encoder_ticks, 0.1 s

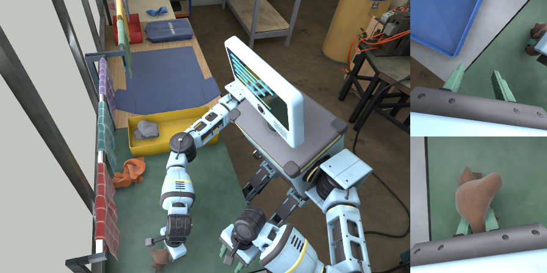R joints 112 -5 -88 57 -112 81 -115, 622 59 33, 26 -1 -97, -4 -100 0, 20. L joints 121 51 -76 122 -97 99 -102, 479 229 174, 25 4 -97, 17 -99 0, 54. Torso joints 366. Base. Camera 714 411 1086, -38 -55 -75, -83 55 2
3318,1997,1049,2701,772,2974,742,20,3422,2632,1183,3432,947,3179,887,54,366,0,0,2048

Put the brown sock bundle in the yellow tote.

3351,2025,1066,2757,794,3019,764,11,3422,2632,1183,3432,947,3179,887,54,366,0,0,2048
